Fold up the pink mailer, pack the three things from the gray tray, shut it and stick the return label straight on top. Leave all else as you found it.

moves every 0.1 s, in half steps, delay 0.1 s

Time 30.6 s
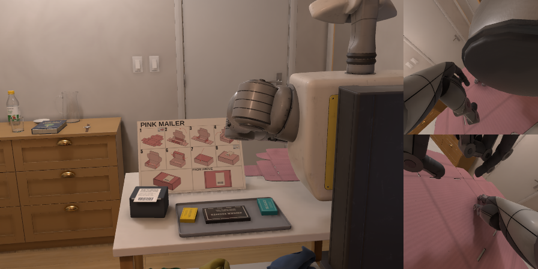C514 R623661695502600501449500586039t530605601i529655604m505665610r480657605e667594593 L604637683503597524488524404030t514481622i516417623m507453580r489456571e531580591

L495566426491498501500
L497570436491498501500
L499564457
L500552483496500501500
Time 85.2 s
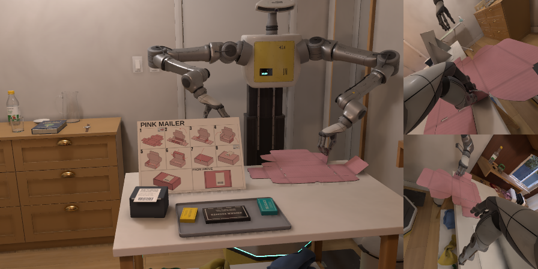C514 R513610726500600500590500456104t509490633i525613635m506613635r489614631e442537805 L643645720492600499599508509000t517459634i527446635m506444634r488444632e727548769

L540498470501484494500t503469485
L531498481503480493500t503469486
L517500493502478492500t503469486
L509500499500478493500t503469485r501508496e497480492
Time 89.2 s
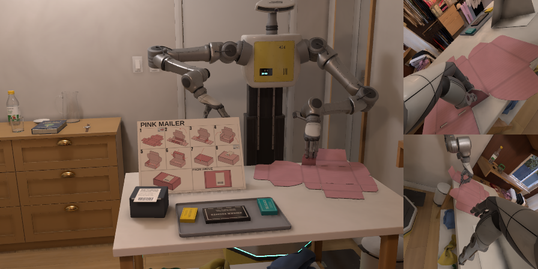C514 R513610726500600500590500456104t509490633i525613635m506613635r489614631e442537805 L618645710500600503520497598000t517458634i523445636m506444634r488445631e704593774

L476500483500476500500t501471486
L478500481500476500500t501471486
L479498480502476499500t501470486
L481500479503478498500t501470486r501507496e453504477
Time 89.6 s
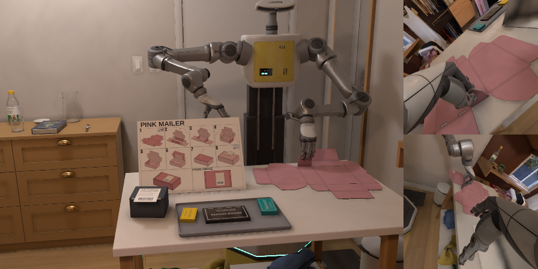C514 R513610726500600500590500456104t509490633i525613635m506613635r489614631e442537805 L613645705499600504503496600000t517458634i524445636m506444634r488445632e695597771

L481500479504478499500t501471486e454502476
L481498479504478499500t501471486
L481498479504476499500t501471486
L483498478504476499500t500471486r500506497
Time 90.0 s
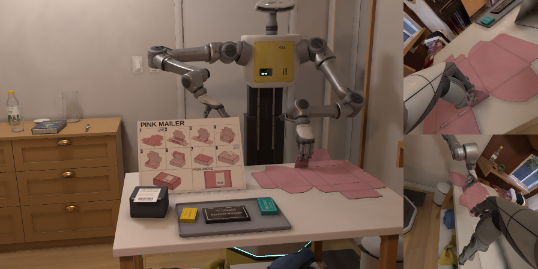C514 R513610726500600500590500456104t509490633i525613635m506613635r489614631e442537805 L609645701499600507487493599000t517458634i524445636m506444634r489445631e685598767

L484498477503478501500t500471486
L487500477503478501500t500471486
L488500479504478502500t500471486
L488500479506476501500t500471486i497518491
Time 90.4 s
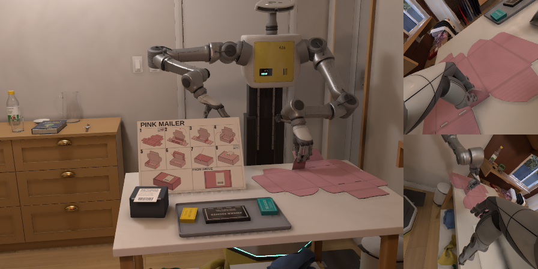C514 R513610726500600500590500456104t509490633i525613635m506613635r489614631e442537805 L605645695496599511469489594000t517458634i524445636m506444634r489445631e674598763

L488498479504476499500t500471486
L490498478503476501500t500471487
L491498480504478502500t500471487
L494498480504478502500t500471487
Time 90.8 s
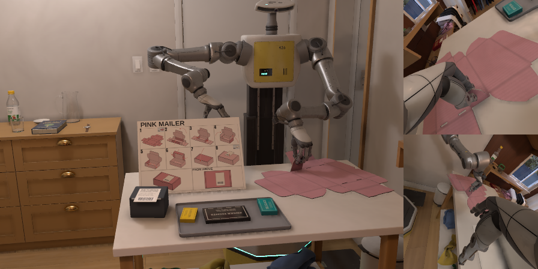C514 R513610726500600500590500456104t509490633i525613635m506613635r489614631e442537805 L602645690493599514454485588000t517458634i524445636m506444634r489445631e665598761

L494498480504478502500t500471487e463486484
L493498478504476502500t500471487i497518492e463484484
L495500479504476502500t499471487
L495500479504478502500t499471487
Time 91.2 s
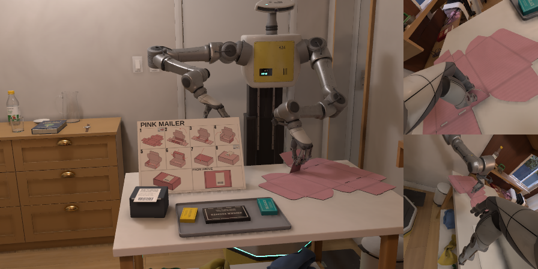C514 R513610726500600500590500456104t509490633i525613635m506613635r489614631e442537805 L601645686489598515442481580000t517458634i524445636m506444634r489445631e660596758

L498500479504478502500t499471486
L498498482502478503500t499471486
L498498482503478505500t499471487r500507496
L498500482503476505500t499471487
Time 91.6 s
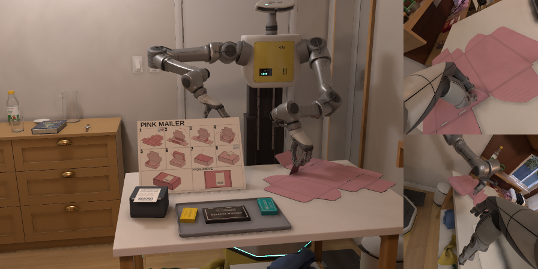C514 R513610726500600500590500456104t509490633i525613635m506613635r489614631e442537805 L599645681484597516430477568000t517458634i524445636m506444634r489444631e652593756

L499500484505476504500t499471487
L497498485502478503500t499471487
L497498485502478503500t499471487
L497500488503478505500t499471487
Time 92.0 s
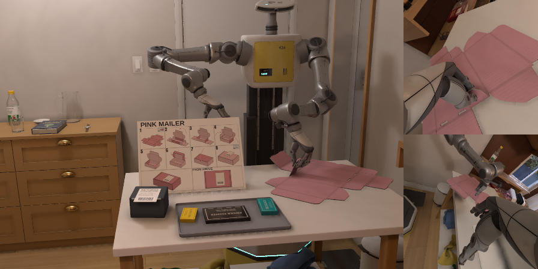C514 R513610726500600500590500456104t509490633i525613635m506613635r489614631e442537805 L598646678479596516422473557000t517458634i524445636m506444634r489444631e647591754

L497500488503478505500t499471487r499506497
L498500489503478505500t499471487
L498500489503476505500t499471487
L497500492503478508500t499471487e475476488
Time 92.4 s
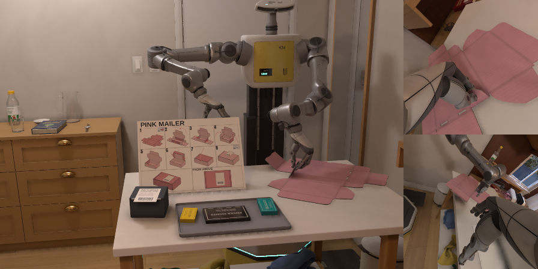C514 R513610726500600500590500456104t509490633i525613635m506613635r489614631e442537805 L597646675472595515415469543000t517458634i524445636m506444634r488444631e641588753

L497500495502478506500t499471487r501507497e484474487
L499500496502478506500t498471487e489474484
L499498496503476505500t498471487e487472485
L498498497502476503500t498471487r500507496
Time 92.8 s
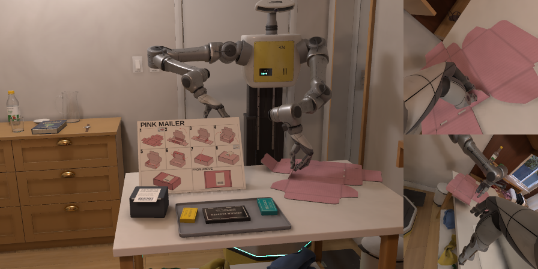C514 R513610726500600500590500456104t509490633i525613635m506613635r489614631e442537805 L596646673466593512411464528000t517458634i524445636m506444634r489444631e638583751

L494498499501476502500t498471486e477474491
L492498503500478500500t498471487
L493496505500478500500t498471487e484476491
L493498507500476500500t498471487e486476490
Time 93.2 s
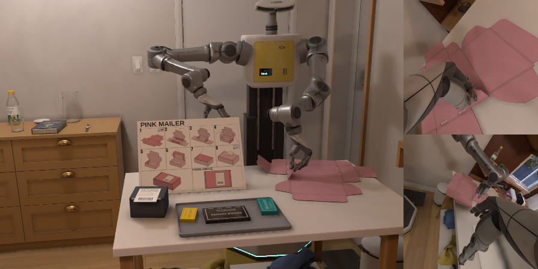C514 R513610726500600500590500456104t509490633i525613635m506613635r489614631e442537805 L594646672463593506408463513000t517458634i524445636m506444634r489444631e636580749

L494498509500476500500t498471487r500506497e484478491
L492498510500480500500t498471487e482484495
L492498510502484499500t498471487e479484498
Lt498471487e481488501
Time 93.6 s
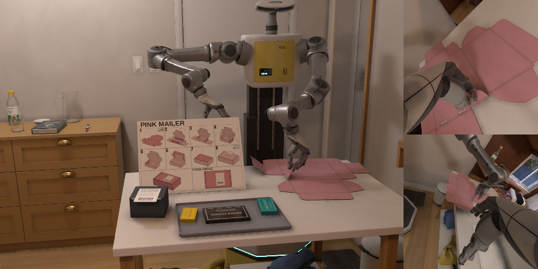C514 R513610726500600500590500456104t509490633i525613635m506613635r489614631e442537805 L592646673463593500407463499000t517458634i524445636m506444634r488444631e635577747

Lt497471487
Lt497471487
Lt497471487
Lt498482493i498511495m500503498r500504498
Lt499497499i500502499m500501500r500501500
Lt500501500i500499500m500499500r500499500
hold
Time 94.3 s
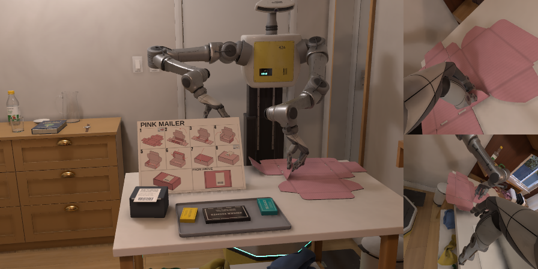C514 R513610726500600500590500456104t509490633i525613635m506613635r489614631e442537805 L592646673463593500407463497000t517459634i525445636m506444634r488444631e634576747

Li499499500m500499500r500499500
Lt500500499m500499500r500498500
Lt500503500i500495500m500496500r500496500
Lt499508500i500489499m500492500r500491500
Lt498511501i500487500m500489501r500491500
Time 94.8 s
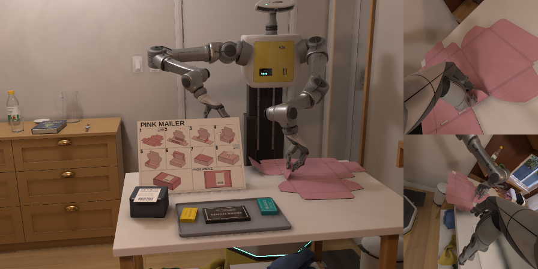C514 R513610726500600500590500456104t509490633i525613635m506613635r489614631e442537805 L592646673463593500407463497003t517461634i524442636m506442634r488441631e634576747

Lt498511500i500487500m500488501r500491500
Lt498510500i500489500m500488501r500490500
Lt498510500i501489500m500488500r501489500
Lt499508500m500491500r500489500
